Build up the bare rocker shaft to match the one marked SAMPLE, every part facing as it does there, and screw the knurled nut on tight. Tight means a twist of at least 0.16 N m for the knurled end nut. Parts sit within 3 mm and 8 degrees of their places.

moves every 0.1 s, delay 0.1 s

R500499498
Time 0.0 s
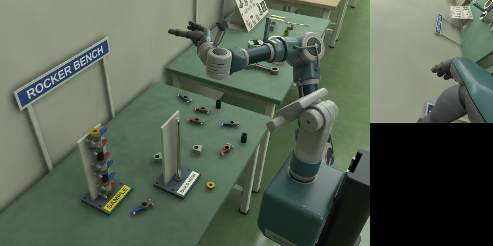C539 R496616520417487555553517583096t515488623i521606624m504606625r487607622l472604602e593630505

Rm500498500
Ri498500500m500481499r500489501l500498501
Ri496500500m500456485r500458494l502476507
Ri495500500m502445462r502437467l506446496
Rm502459456r503450448l507439468
Ri498500500m502483469l505462455
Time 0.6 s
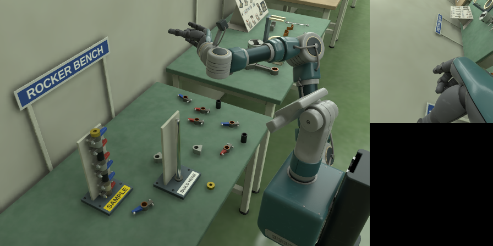C539 R496616520417487555553517583073t515488623i516605624m505547591r489543590l477549597e593630505

Rl501489465
Rm500499494l500500486
Rm500500496r500500495l501500495
Rl501501496 B501497501
Rr500501497l500501497 B505491502
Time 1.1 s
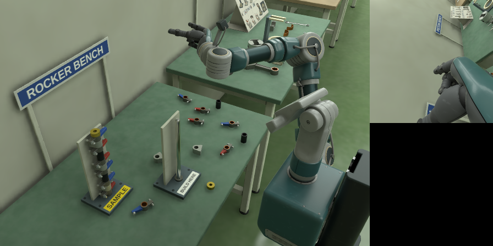C539 R496616520417487555553517583072t515488623i515605624m506544575r490540567l479538561e593630506

B511481504
B517472507
B522463509
B526456511
R501500499 B529451511
